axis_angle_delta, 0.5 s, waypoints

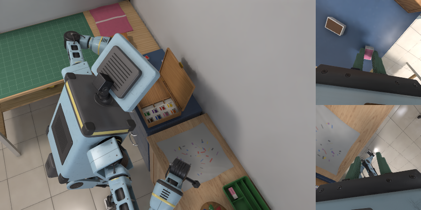R 295 -440 178, 1 0 -100, -64 -76 -1, 40. L 359 441 22, 0 0 -100, -95 -31 0, 21. Base. Camera 31 -759 1445, 25 50 -83, 91 -42 1

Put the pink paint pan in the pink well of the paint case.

right position: 0.0 0.0 0.0
left position: 0.3 -0.9 4.8; rotation: -0.06 -0.19 -0.98 0.5; gripper: 0.0
base: 0.0 0.0 0.0
